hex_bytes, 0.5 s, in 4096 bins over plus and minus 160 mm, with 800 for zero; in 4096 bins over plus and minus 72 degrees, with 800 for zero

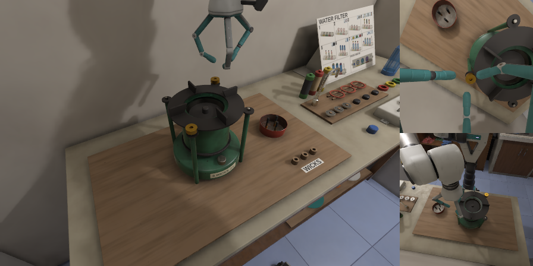R 55 264 537, 0 100 0, -83 0 -55, 43, tips 0 -28 167, 24 13 167, -24 15 167. Camera 1322, -3 69 72, 100 5 0

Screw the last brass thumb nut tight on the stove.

9FC48164E80C7FA814C0C80080080080280E805800800800
